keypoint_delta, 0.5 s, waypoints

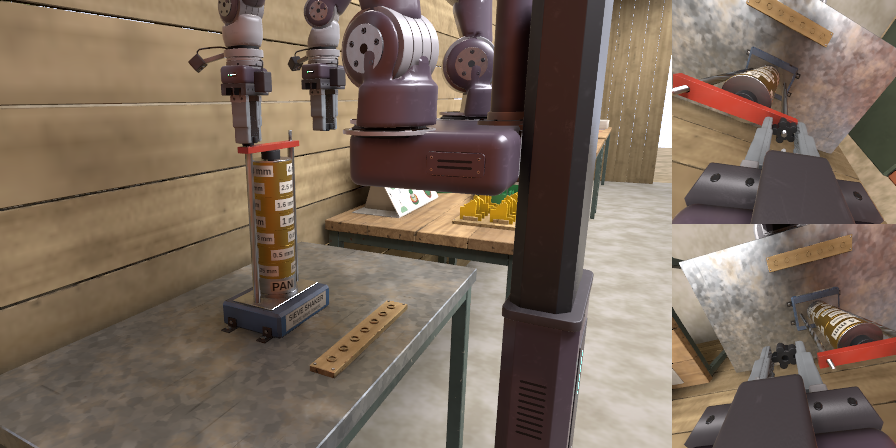R -25 50 1076, 1 100 0, -54 0 -84, 33. L -164 62 925, 0 100 0, -29 0 -96, 33. Base. Camera 1210, 0 24 97, 100 2 0

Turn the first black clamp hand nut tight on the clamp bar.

R500500499494499491506499509 L500499499495500481505501516 B500500500
